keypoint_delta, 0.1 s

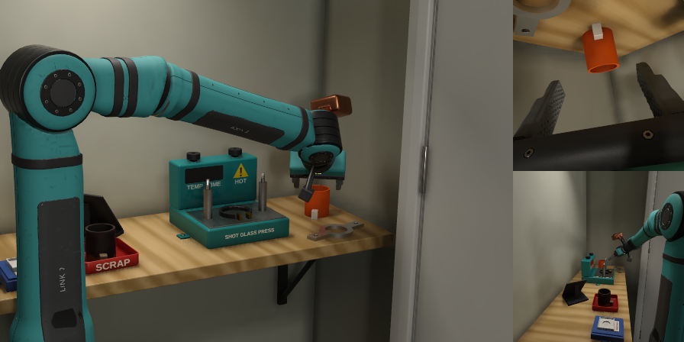R 138 469 1759, 7 61 79, -100 0 10, 78. Camera 573, 0 25 97, 100 -2 0

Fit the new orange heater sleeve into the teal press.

R504523535504496500504496504
